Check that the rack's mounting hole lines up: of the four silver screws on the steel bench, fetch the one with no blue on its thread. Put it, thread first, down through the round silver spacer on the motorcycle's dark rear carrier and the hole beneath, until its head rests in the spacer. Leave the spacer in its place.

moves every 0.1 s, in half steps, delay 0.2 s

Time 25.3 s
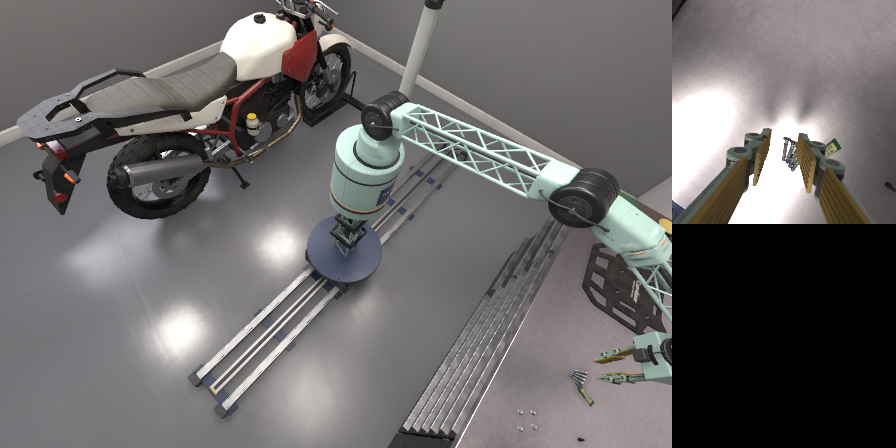C558 R751762285500600500482500402040e673645369

R503508497
hold
hold
hold
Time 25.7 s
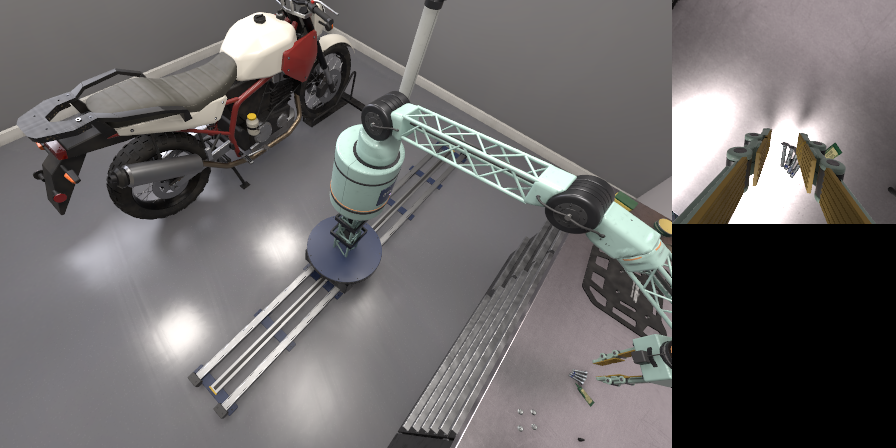C558 R752764284500600500480500402040e674650368

R501512497
R502526495
R502538493
R502536495
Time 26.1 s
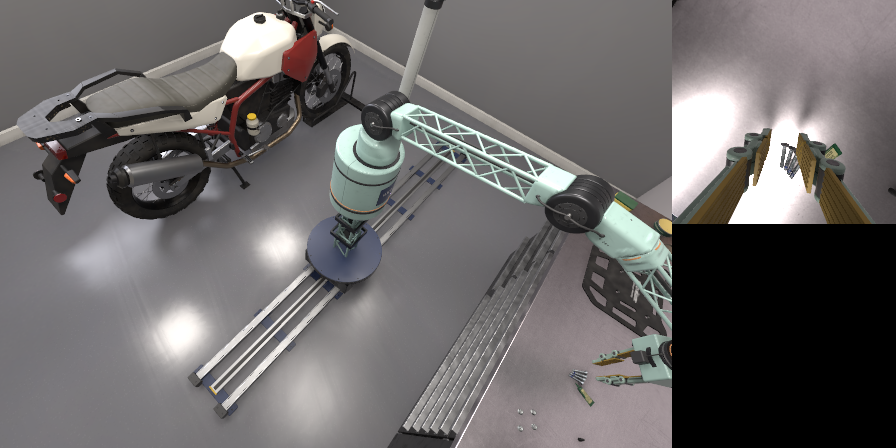C558 R752765284500600500480500402040e674650368

R499530498
R497526499
R494518500
R494510500
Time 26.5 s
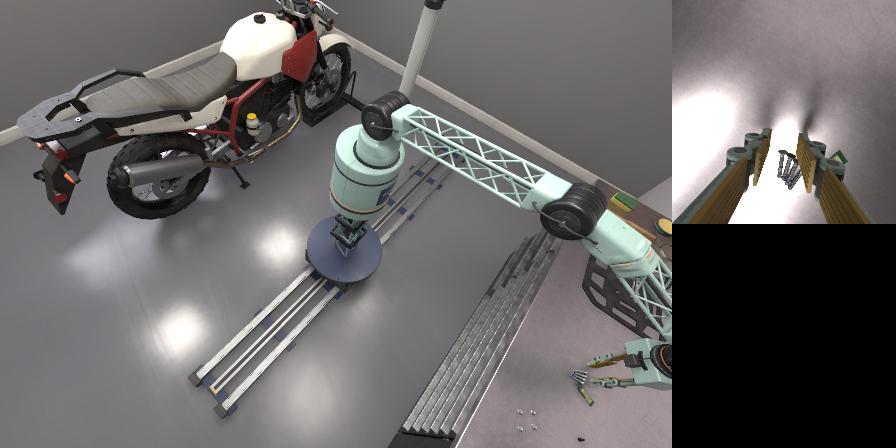C558 R752773283500600500480500402040e675657367

R494504500
R494502502
R496500501
hold
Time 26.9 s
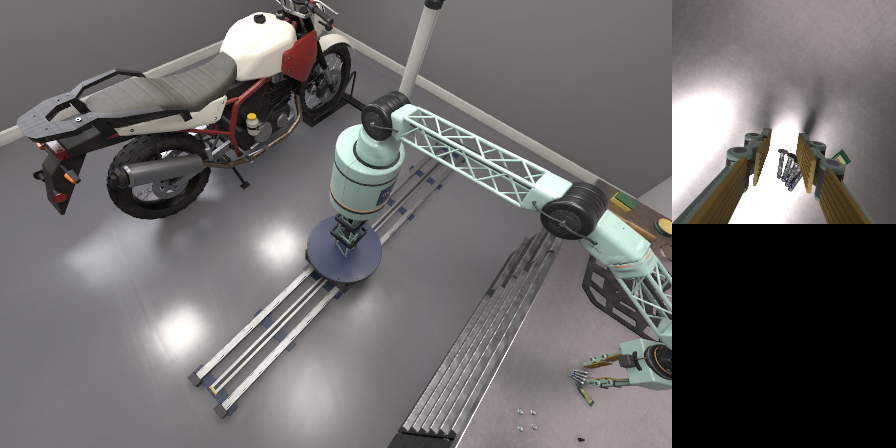C558 R751775283500600500480500402040e674656366

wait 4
R500500500500500500460
hold
hold
hold
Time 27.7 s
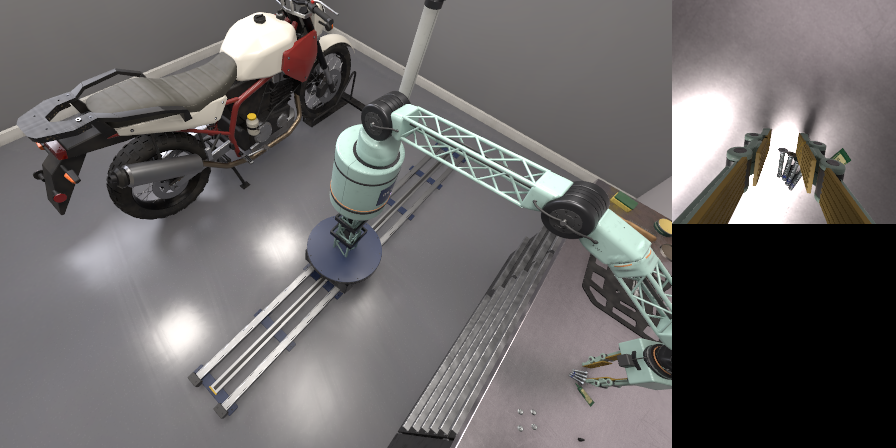C558 R751775283500600500480500402040e674655366

hold
hold
hold
hold
